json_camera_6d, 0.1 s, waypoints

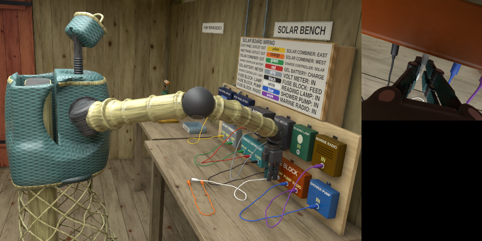R 424 260 1605, 2 92 38, 29 36 -89, 13. Base. Camera 726, 5 -97 -26
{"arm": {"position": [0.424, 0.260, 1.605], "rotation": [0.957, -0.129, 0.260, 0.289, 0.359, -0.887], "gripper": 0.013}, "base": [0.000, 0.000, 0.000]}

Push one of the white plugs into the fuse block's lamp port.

{"arm": {"position": [0.424, 0.260, 1.604], "rotation": [0.959, -0.126, 0.255, 0.284, 0.357, -0.890], "gripper": 0.052}, "base": [0.000, 0.000, -0.001]}
